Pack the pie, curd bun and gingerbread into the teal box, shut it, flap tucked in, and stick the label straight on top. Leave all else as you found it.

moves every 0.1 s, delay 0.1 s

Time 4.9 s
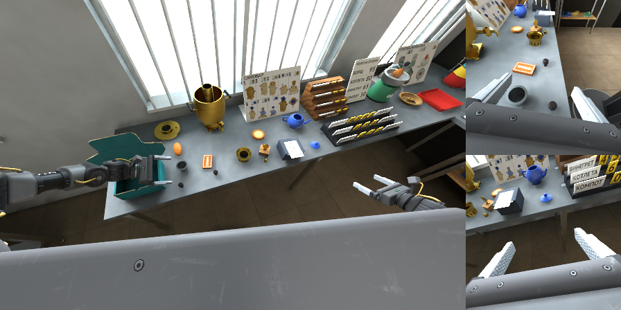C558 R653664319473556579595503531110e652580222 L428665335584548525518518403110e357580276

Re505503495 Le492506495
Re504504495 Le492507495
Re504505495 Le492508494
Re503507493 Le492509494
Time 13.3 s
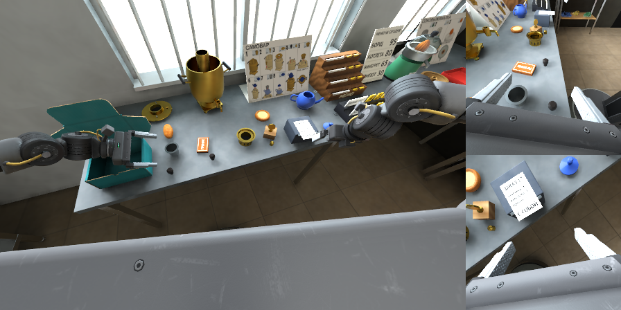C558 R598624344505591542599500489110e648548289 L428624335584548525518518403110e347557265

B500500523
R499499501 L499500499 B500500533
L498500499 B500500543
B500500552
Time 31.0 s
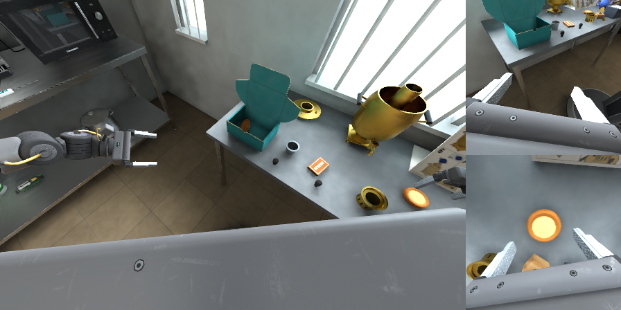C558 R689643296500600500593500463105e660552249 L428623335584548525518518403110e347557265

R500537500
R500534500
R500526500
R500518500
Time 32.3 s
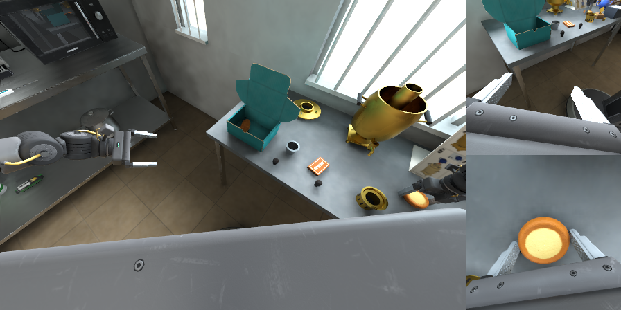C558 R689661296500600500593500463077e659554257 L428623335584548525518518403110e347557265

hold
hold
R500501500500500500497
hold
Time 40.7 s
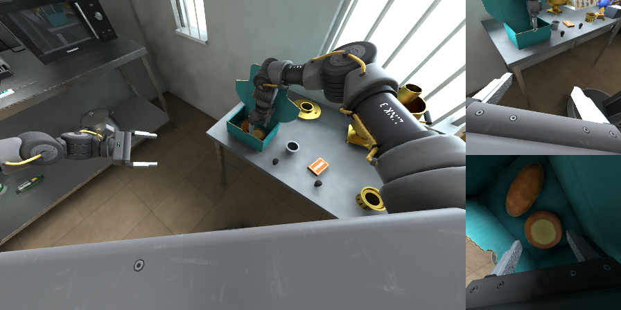C558 R534643381500600500585500552082e569547337 L428624335584548525518518403110e347557265

R507451486503506501500
R512456476505511502500e547465491
R517461468507515504500
R518463465508516504500
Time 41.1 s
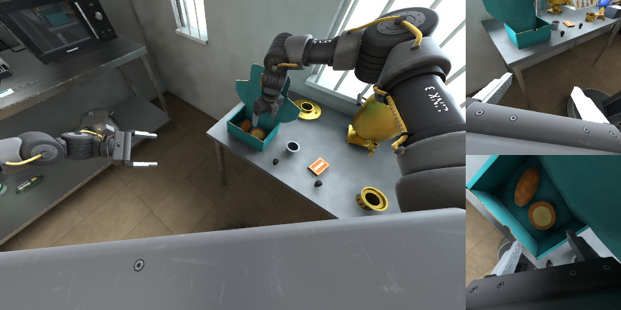C558 R538625373498600507591499541082e586534334 L428624335584548525518518403110e347557265

R518465464508516503500
R517465465508516503500e537473481
R517467466507516502500e529466480
R516470468507514502500
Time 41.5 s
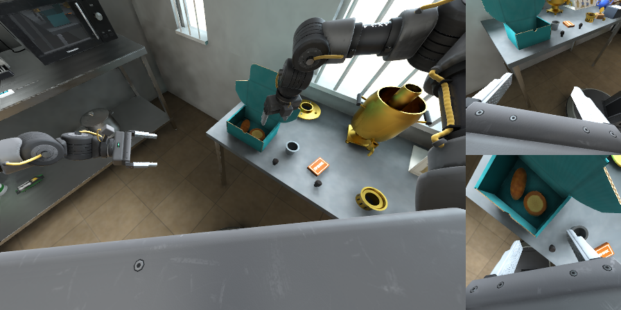C558 R545611359496598520598500520082e601523326 L428624335584548524518518403110e347557265

R513477475505511501500
R509485484503508500500e506483491
R505492493e500487495
R501498497e499493498
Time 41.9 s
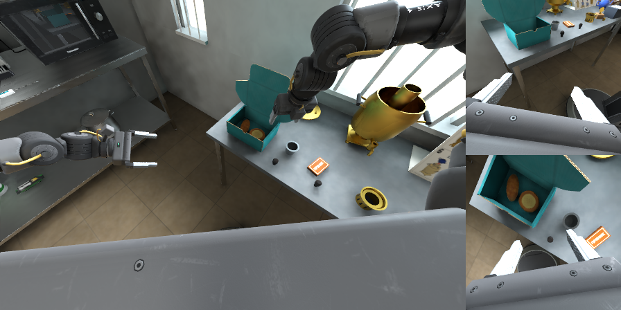C558 R549604352498597526600500508082e605516322 L428624335584548525518518403110e347557265

R499500499500500500500
hold
hold
B500500503
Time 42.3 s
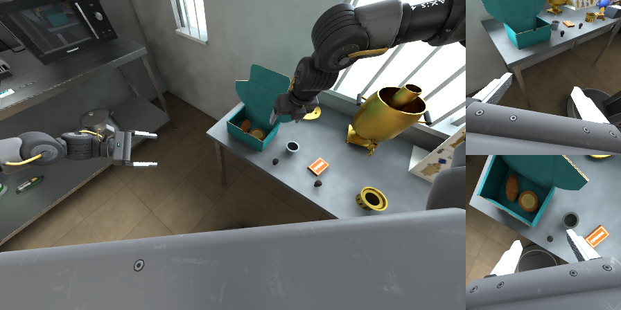C558 R549604351498597526600500508082e605515322 L428624335584548525518518403110e347557265

B500500510
B500500522
R499500500 B500500534
L498500499 B500500544
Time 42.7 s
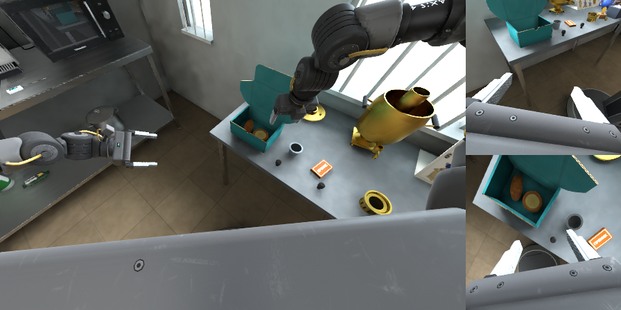C558 R548604351498597526600500508082e605515322 L428624335584548525518518403110e347557265

B500500554
R499500500 B500500562
R499500500 L499500499 B500500569
B500500574
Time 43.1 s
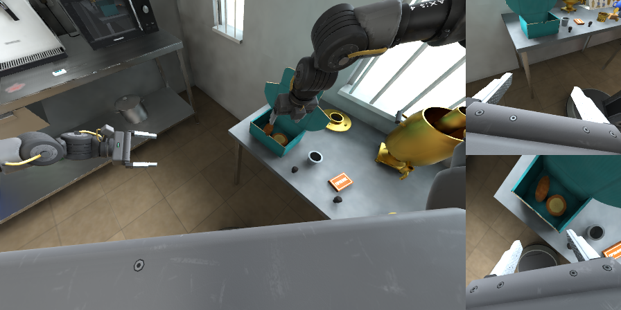C558 R548604352498597526600500508082e605516322 L427624334584548525518518403110e347557264

B500500578
B500500583
R499499500 B500500584
B500500582
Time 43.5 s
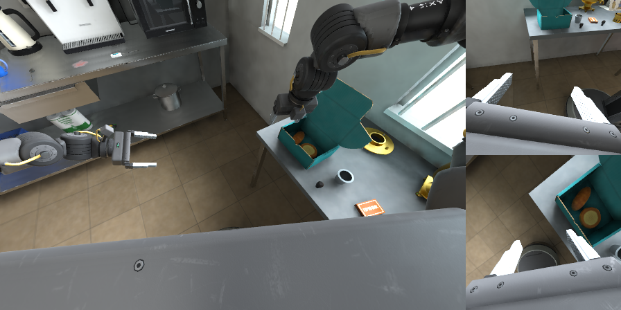C558 R548604352498597526600500508082e605515322 L427624334584548525518518403110e347557264

B500500580
R501500499 B500500575
B500500570
B500500563
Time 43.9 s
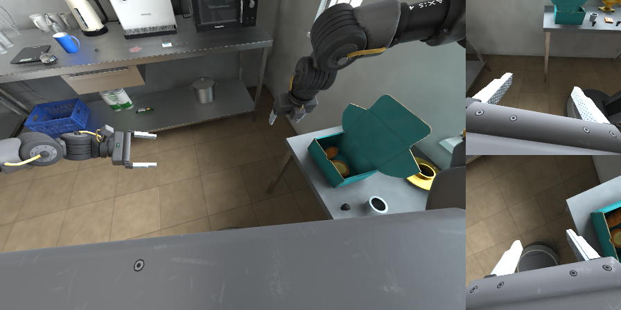C558 R548604352498597526600499508082e605515322 L427624334584548525518518403110e347557264

B500500554
B500500545
R501500500 B500500534
R502500500 L502500501 B500500523
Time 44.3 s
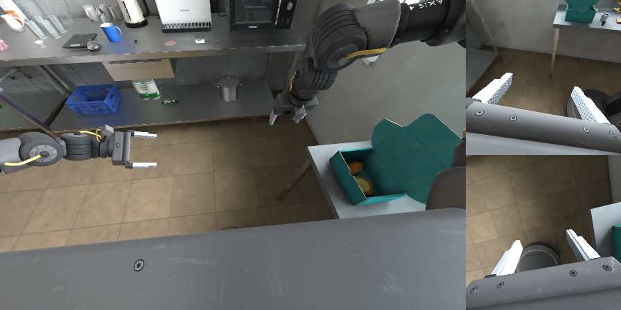C558 R548604352498597526600499508082e605515322 L427624334584548525518518403110e347557264

B500500512
R503500499 B504500503
B514500500
L501500501 B527500499
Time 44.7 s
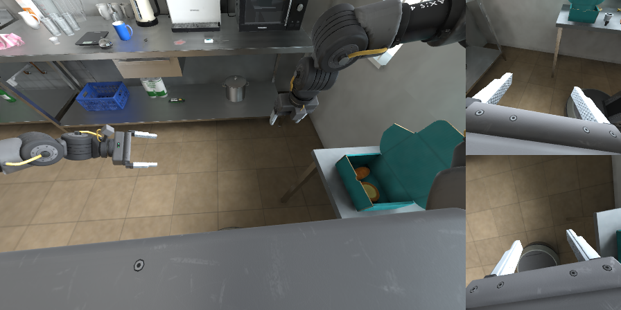C557 R549603352498596526600500508082e605516323 L428624335584548525518519403110e347558266

R499502504 B538500500
B549500500
B558500500
B564500500
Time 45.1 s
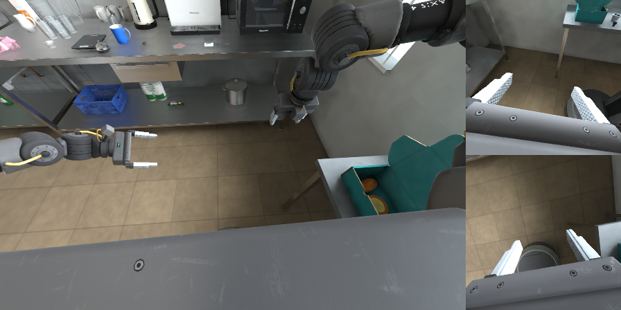C558 R549604351498597526600500508082e605516322 L428624335584548525518518403110e347558265

B567500501
B568500501
B566500500
B561500500
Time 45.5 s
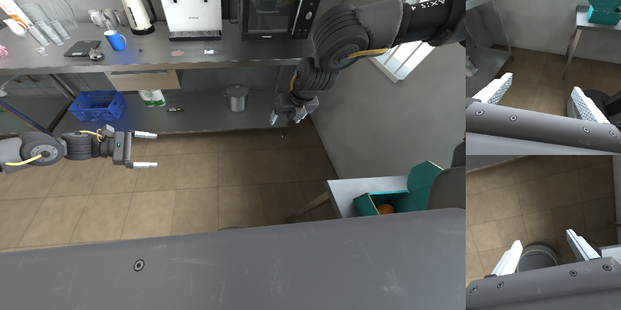C558 R549604351498597526600500508082e605515321 L428624334584548524518518403110e347557264

B554500501
B544500501
B534500500
B521500500
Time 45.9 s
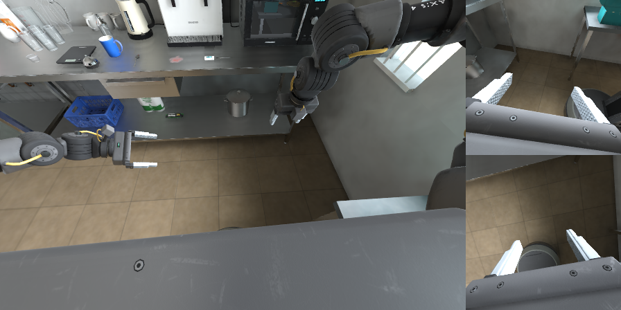C558 R549604351498597526600500508082e605515321 L428624334584548524518518403110e347557264

hold
B501500496
B499500489
B500500482
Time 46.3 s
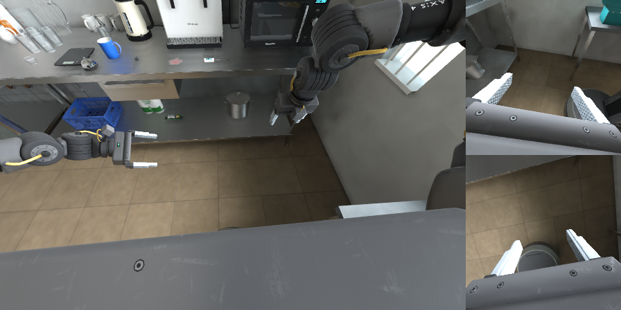C557 R549604352498597526600499508082e605516323 L428624335584548525518519403110e347558265

B500500475
B500500467
R501500500 L501500501 B500500460
R502499498 B500500454
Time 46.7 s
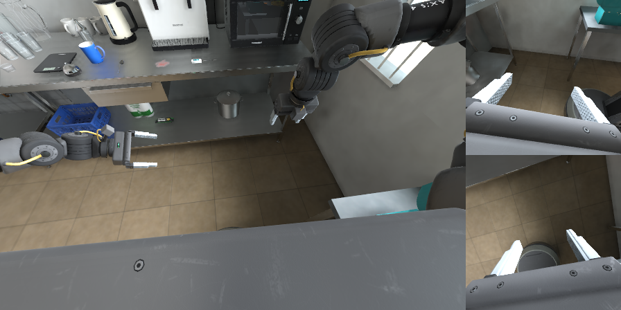C558 R549604351498597526600499508082e605515321 L428624334584548525518518403110e347558264

B500500449
L501500500 B500500443
L501500501 B500500437
B500500432
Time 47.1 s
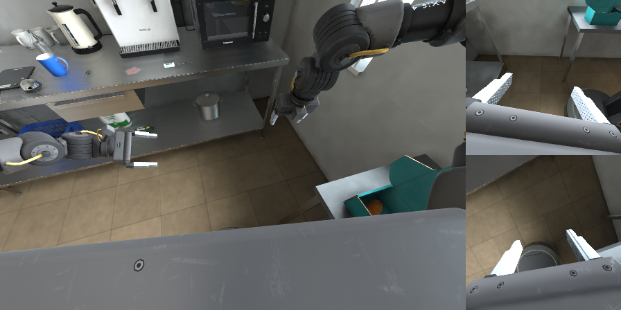C558 R549604351498597526600500508082e606515321 L428624335584548525518518403110e347558265

R501500499 L501499500 B500500427
B500500424
B500500420
L501500500 B500500417
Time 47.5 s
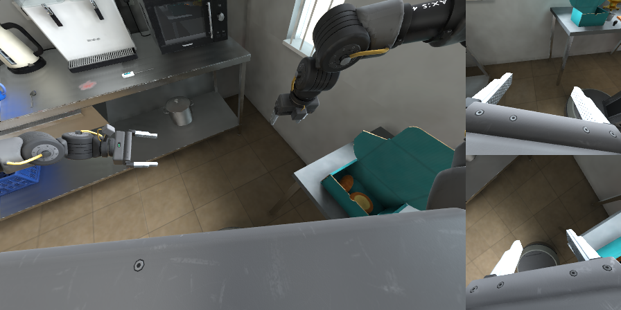C558 R549604351498597526600500508082e606516322 L428624335584548525518518403110e347558265

B500500415
R501500499500501500500 B500500412
B500500412
B500500412
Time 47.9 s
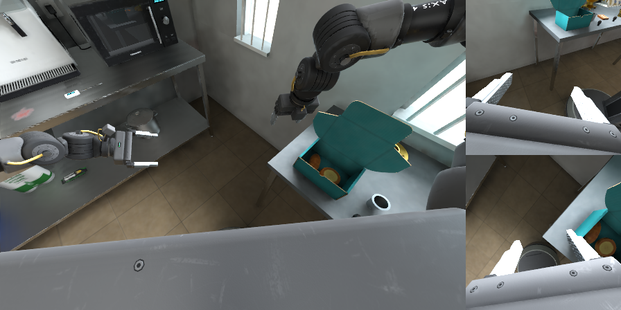C558 R549604351498597526600500507082e606516321 L428624335584548524518518403110e347558265

R500499500 B500500411
B500500412
B500500412
B500500415
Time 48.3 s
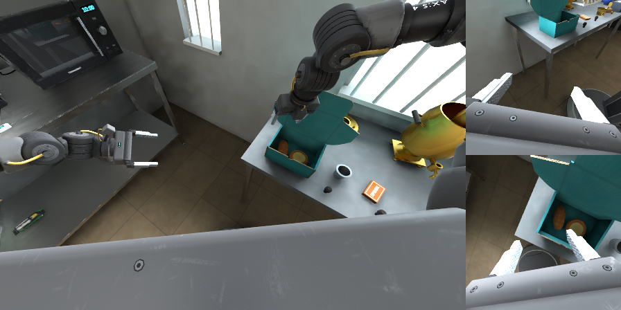C558 R549604351498597526600500507082e606516321 L428624335584548524518518403110e347558265

B500500418
B500500421
R499500499 B500500424
B500500428
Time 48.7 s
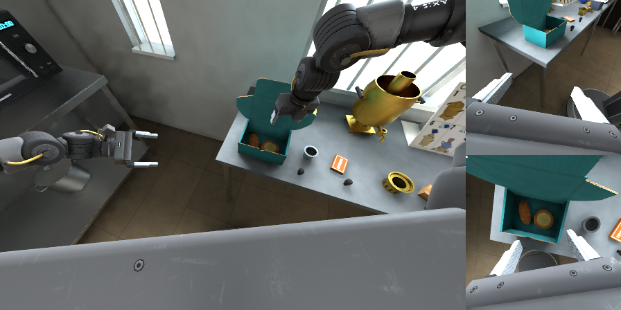C558 R549604351498597526600500507082e606516321 L428624335584548524518518403110e347558265

B500500432
B500500437
B500500444
R499499500 L499500499 B500500449
